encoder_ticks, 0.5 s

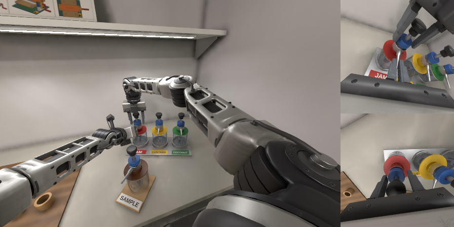R joints 99 32 -110 42 -73 85 45, 597 -341 1027, 0 0 -100, -60 -80 0, 53. L joints 83 -22 -110 40 -84 16 26, 557 -291 998, 42 -74 -53, -70 -64 33, 6. Torso joints 470. Base. Head -48 29. Camera 101 -67 1370, 59 -65 -48, -74 -67 0
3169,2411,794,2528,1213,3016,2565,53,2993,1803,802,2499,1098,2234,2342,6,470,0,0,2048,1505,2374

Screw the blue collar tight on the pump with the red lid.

3152,2415,840,2528,1174,3029,1857,53,2993,1803,802,2499,1098,2236,2341,0,470,0,0,2048,1505,2374
